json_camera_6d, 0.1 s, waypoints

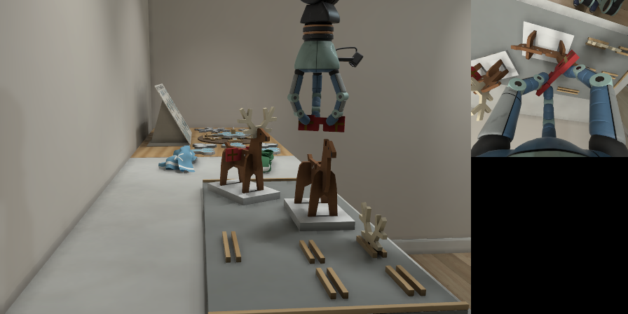R 161 -80 902, 0 98 19, -20 18 -96, 26, tips 0 -10 148, 29 16 146, -18 8 146. Camera 322, 0 -98 -19
{"arm": {"position": [0.161, -0.080, 0.902], "rotation": [0.979, 0.037, -0.202, -0.205, 0.181, -0.962], "gripper": 0.026, "thumb": [0.000, -0.010, 0.148], "index": [0.029, 0.016, 0.146], "middle": [-0.018, 0.008, 0.146]}}

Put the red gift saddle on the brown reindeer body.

{"arm": {"position": [0.161, -0.045, 0.929], "rotation": [0.999, -0.010, 0.045, 0.046, 0.189, -0.981], "gripper": 0.011, "thumb": [0.000, -0.007, 0.146], "index": [0.029, 0.014, 0.146], "middle": [-0.016, 0.005, 0.145]}}
